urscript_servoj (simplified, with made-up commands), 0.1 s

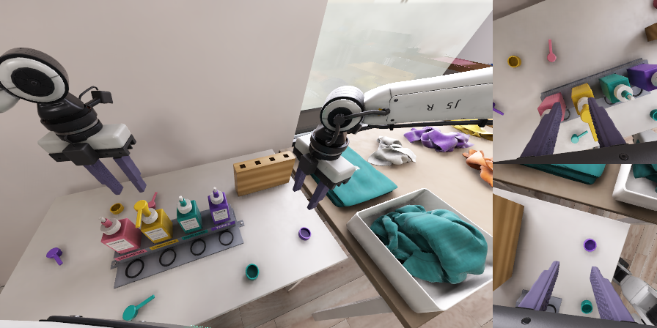R joints 117 30 -120 107 -71 69 127, 430 -130 197, 0 0 -100, -86 -50 0, 54. L joints 110 73 -98 119 101 -96 -120, 374 326 252, 0 -1 -100, 22 -97 1, 46. Torso joints 395. Base. Camera 151 7 586, 71 7 -70, 10 -100 0
right: servoj([2.0436, 0.5259, -2.0995, 1.8638, -1.2441, 1.2094, 2.2116])
right: rq_move(147)
left: servoj([1.9131, 1.2682, -1.7130, 2.0783, 1.7546, -1.6778, -2.1017])
left: rq_move(163)
set_torso([0.395])
set_base([0.000, 0.000, 0.0000])

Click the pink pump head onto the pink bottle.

left: servoj([1.8414, 1.2606, -1.7405, 1.9348, 1.6775, -1.6256, -2.1841])
set_base([0.000, 0.000, 0.0003])
